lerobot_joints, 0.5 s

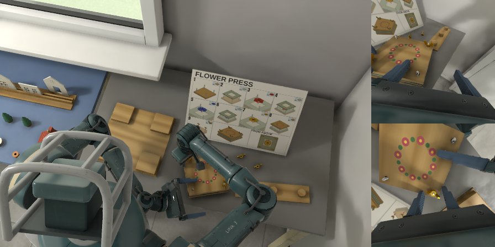R joints 75 15 -97 93 76 -81 3, 413 -3 63, -1 0 -100, -97 23 1, 44. L joints 48 15 -109 116 -22 -70 -97, 318 -111 60, 68 -57 -46, -66 -75 -4, 110. Torso joints 390. Base. Camera 24 -275 1358, 35 25 -90, 59 -81 0
{"right_j1.pos": 75.2, "right_j2.pos": 14.9, "right_j3.pos": -96.6, "right_j4.pos": 92.6, "right_j5.pos": 75.5, "right_j6.pos": -80.8, "right_j7.pos": 3.2, "right_grip.pos": 40, "left_j1.pos": 48.0, "left_j2.pos": 14.9, "left_j3.pos": -109.5, "left_j4.pos": 116.1, "left_j5.pos": -22.2, "left_j6.pos": -70.5, "left_j7.pos": -97.4, "left_grip.pos": 100, "t1.pos": 389.9, "forward.pos": 0.0, "left.pos": 0.0, "turn_left.pos": 0.0}

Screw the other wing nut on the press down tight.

{"right_j1.pos": 79.0, "right_j2.pos": 14.4, "right_j3.pos": -101.3, "right_j4.pos": 92.5, "right_j5.pos": 79.0, "right_j6.pos": -76.9, "right_j7.pos": -60.3, "right_grip.pos": 40, "left_j1.pos": 47.8, "left_j2.pos": 15.4, "left_j3.pos": -109.2, "left_j4.pos": 115.3, "left_j5.pos": -20.4, "left_j6.pos": -68.6, "left_j7.pos": -96.1, "left_grip.pos": 100, "t1.pos": 389.3, "forward.pos": 0.0, "left.pos": -0.1, "turn_left.pos": 0.0}
